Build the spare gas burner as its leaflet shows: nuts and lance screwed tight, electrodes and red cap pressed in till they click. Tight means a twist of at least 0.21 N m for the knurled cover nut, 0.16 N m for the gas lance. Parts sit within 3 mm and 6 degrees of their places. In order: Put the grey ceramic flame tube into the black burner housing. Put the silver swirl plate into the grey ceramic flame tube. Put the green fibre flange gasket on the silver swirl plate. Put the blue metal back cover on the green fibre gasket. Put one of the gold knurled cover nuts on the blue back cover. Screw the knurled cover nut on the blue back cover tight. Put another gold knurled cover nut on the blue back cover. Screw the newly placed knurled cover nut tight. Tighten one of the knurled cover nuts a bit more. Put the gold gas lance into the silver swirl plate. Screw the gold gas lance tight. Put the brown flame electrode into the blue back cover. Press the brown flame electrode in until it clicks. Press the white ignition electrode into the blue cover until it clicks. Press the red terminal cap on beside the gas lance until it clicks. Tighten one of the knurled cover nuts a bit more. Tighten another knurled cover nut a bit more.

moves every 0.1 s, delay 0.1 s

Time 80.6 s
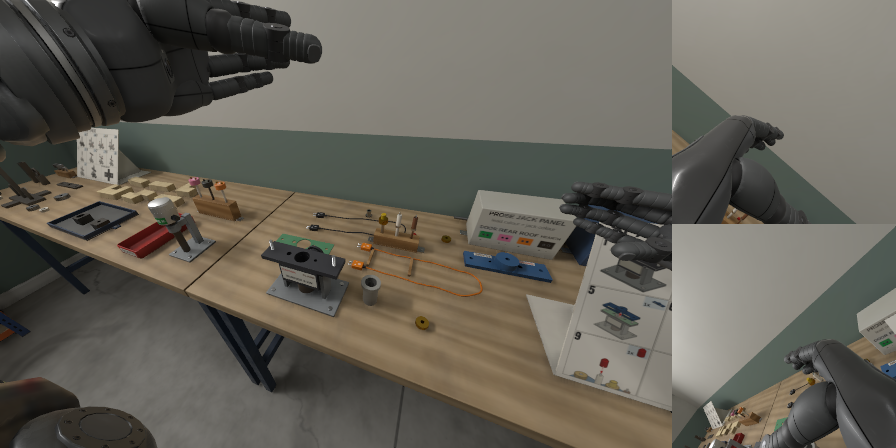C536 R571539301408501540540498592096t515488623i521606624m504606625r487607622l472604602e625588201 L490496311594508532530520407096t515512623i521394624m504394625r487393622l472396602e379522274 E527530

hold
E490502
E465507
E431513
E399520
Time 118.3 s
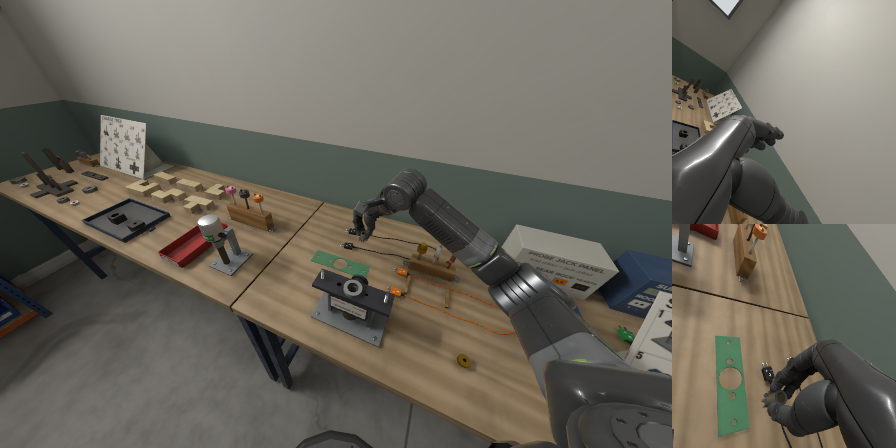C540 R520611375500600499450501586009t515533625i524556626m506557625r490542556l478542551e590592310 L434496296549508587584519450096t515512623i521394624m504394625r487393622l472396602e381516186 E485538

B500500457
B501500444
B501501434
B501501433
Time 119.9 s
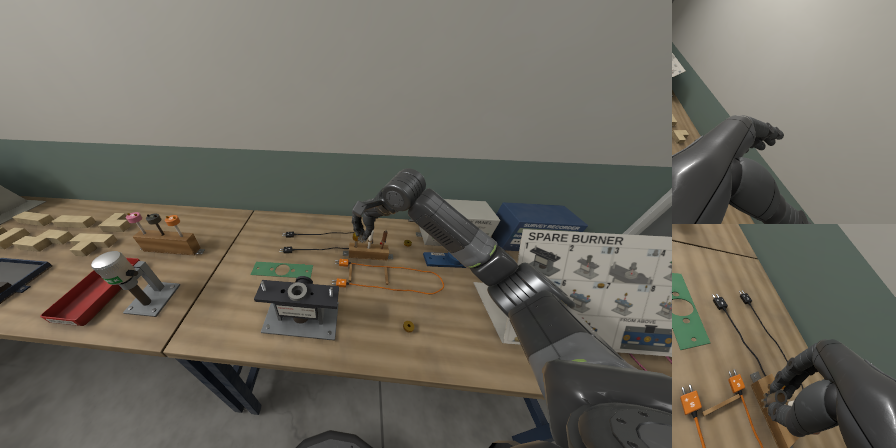C540 R519610373500600499450501586009t515533625i524556626m506557625r490542556l478542551e589592310 L434496296549508587584519450096t515512623i521394624m504394625r487393622l472396602e381516186 E485538

R466493468500502500500
R461492463500502500500
R459492461500502500500
R459492461500503500500
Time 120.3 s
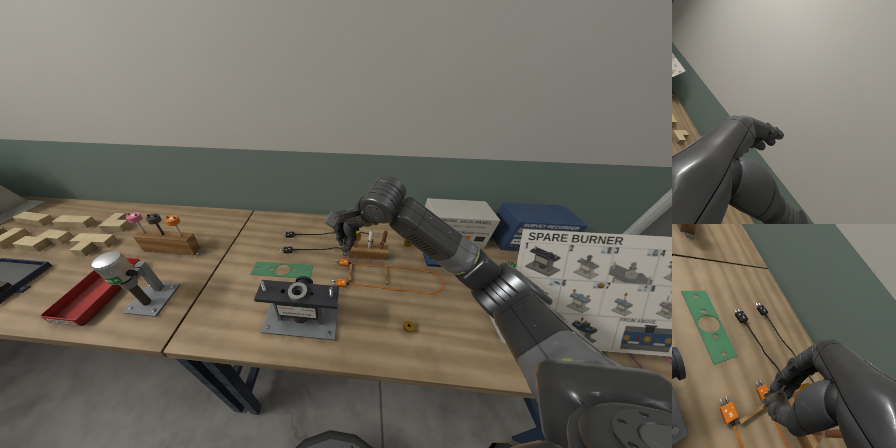C540 R505608360500600500452500588009t515533625i524556626m506557625r490542556l478542551e583595312 L434496296549508587584519450096t515512623i521394624m504394625r487393622l472396602e381516186 E485538

R458492460
R459493461500502500500
R461496463500502500500
R463502464499502500500
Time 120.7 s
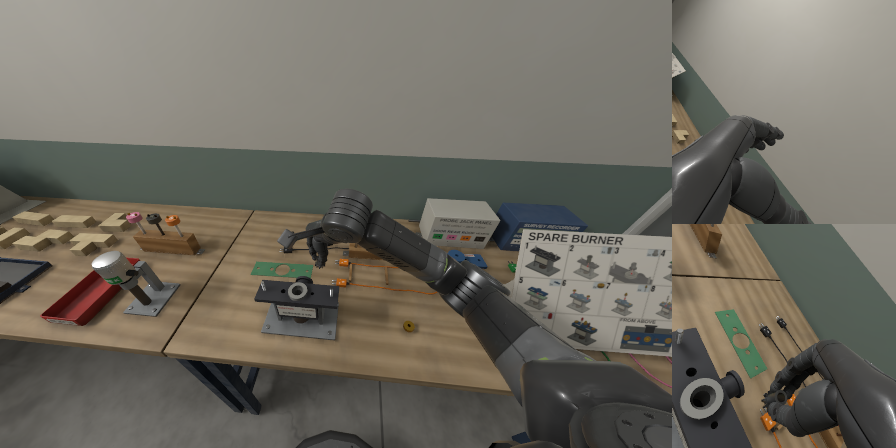C540 R485605341500600500456500590009t515533625i524556626m506557625r490542556l478542551e564598316 L434496296549508587584519450096t515512623i521394624m504394625r487393622l472396602e381516186 E485538

R467509468499502500500
R478515479
R491516490500501500500
R499511498
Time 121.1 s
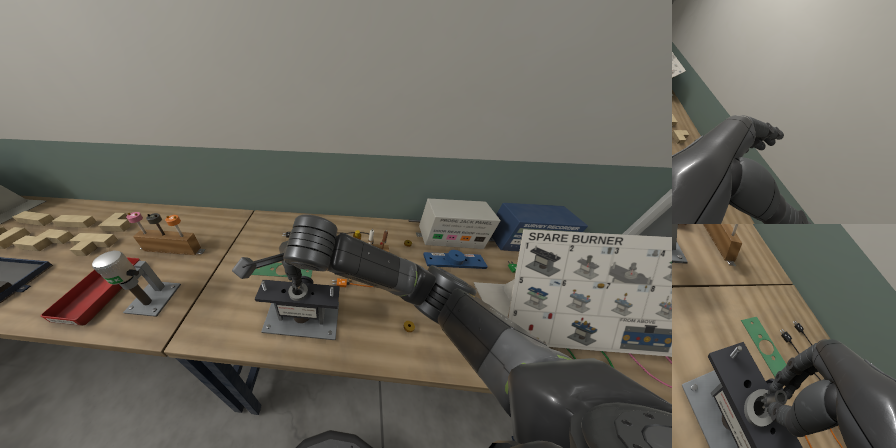C539 R476611332500600500458501591009t515533625i524556626m506557625r490542556l478542551e555601315 L434496296549508587584519450096t515512623i521394624m504394625r487393622l472396602e381516186 E485538

Rt501516495m500493497r500501500
hold
hold
hold
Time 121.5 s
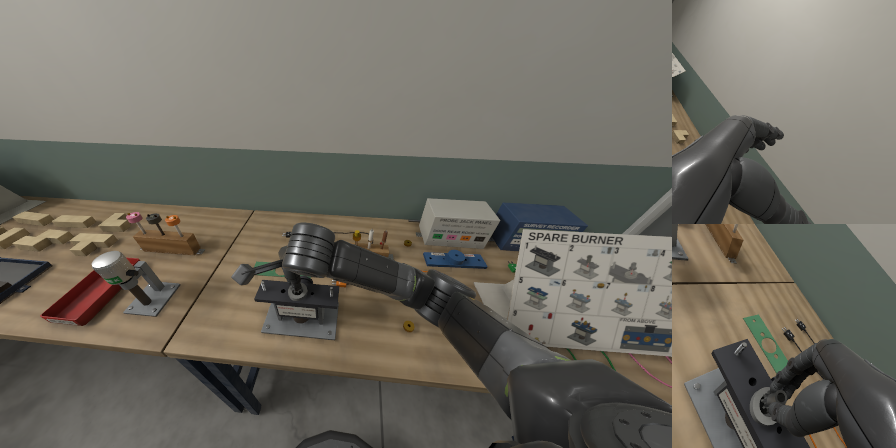C540 R475612332500600500458501591009t515533625i524556626m506558625r490543556l478542551e554602315 L434496296549508587584519450096t515512623i521394624m504394625r487393622l472396602e381516186 E485538

R502500500500500501500
R504502499500500502500e507500500
R504504499501500502500
R503504500
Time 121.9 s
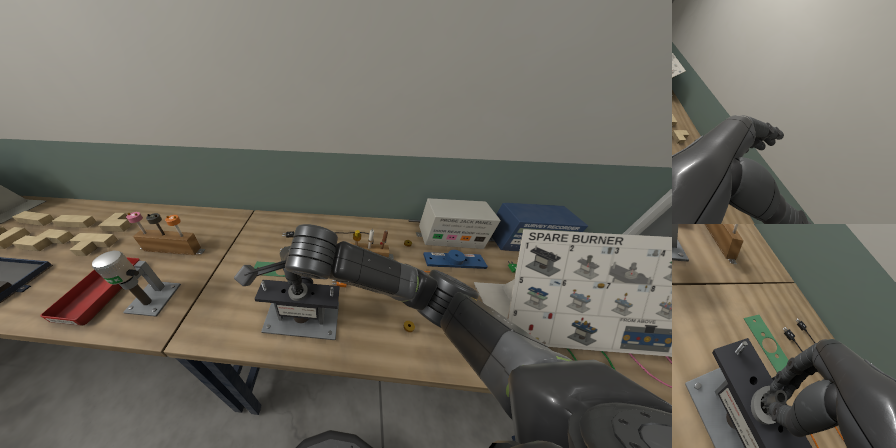C540 R476612331498600500458499591009t515533625i524556626m506558625r490543556l478542551e557602314 L434496296549508587584519450096t515512623i521394624m504394625r487393622l472396602e381516186 E485538

R501504500
R501505501
R501505501
R501505501
